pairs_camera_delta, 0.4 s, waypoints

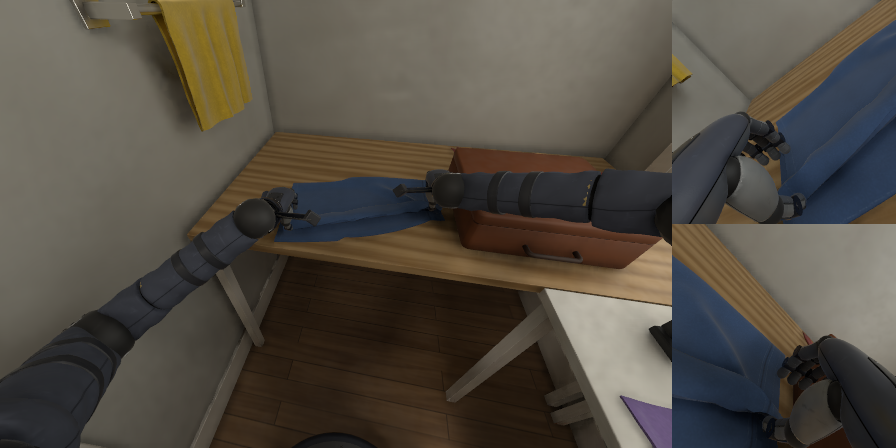R 276 -75 728, 22 45 87, 13 -89 43, 46, tips 15 17 125, 21 77 126, 4 77 125, -12 78 122, -27 80 110. L -120 -22 677, 3 42 91, -6 91 -42, 48, tips 15 -15 124, 21 -78 125, 4 -78 125, -13 -79 122, -28 -81 109. Base. Head 6 43. Camera 1296, 0 -73 -68

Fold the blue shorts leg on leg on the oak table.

R: position x=-13 y=-11 z=-11 rotation rx=-4.7 ry=-5.3 rz=-1.1 grip=+12 thumb thumb_x=+0 thumb_y=-7 thumb_z=+0 index index_x=+0 index_y=+7 index_z=+0 middle middle_x=+0 middle_y=+7 middle_z=+0 ring ring_x=+0 ring_y=+7 ring_z=+0 little little_x=+0 little_y=+7 little_z=+0 | L: position x=+8 y=-12 z=-9 rotation rx=-6.4 ry=-2.2 rz=-1.4 grip=+11 thumb thumb_x=+0 thumb_y=+6 thumb_z=+0 index index_x=+0 index_y=-6 index_z=+0 middle middle_x=+0 middle_y=-7 middle_z=+0 ring ring_x=+0 ring_y=-7 ring_z=+0 little little_x=+0 little_y=-5 little_z=+0 | base forward=+0 left=+0 turn_left=+0.0
